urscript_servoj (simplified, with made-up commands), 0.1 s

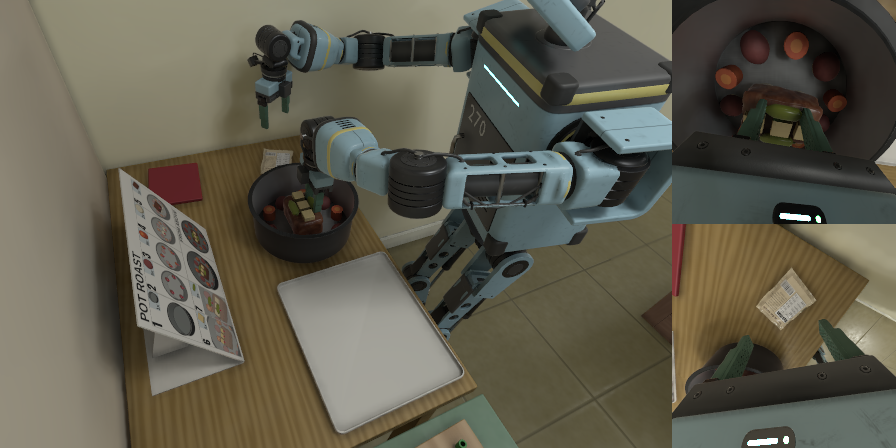R joints 75 34 -53 70 64 -105 63, 559 -308 177, 0 0 -100, -60 -80 0, 92. L joints 92 1 -104 70 88 -75 -95, 473 -36 90, 3 1 -100, -26 96 0, 47. Torso joints 519. Base. Camera 579 716 808, -16 -67 -72, -99 14 8
right: servoj([1.3087, 0.5892, -0.9293, 1.2154, 1.1115, -1.8309, 1.1024])
right: rq_move(41)
left: servoj([1.6062, 0.0201, -1.8096, 1.2231, 1.5360, -1.3166, -1.6526])
left: rq_move(146)
set_torso([0.519])
set_base([0.000, 0.000, 0.0000])

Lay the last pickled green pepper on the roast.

left: servoj([1.6049, 0.0198, -1.8103, 1.2225, 1.5348, -1.3154, -1.6525])
left: rq_move(109)
set_base([0.000, 0.000, 0.0002])
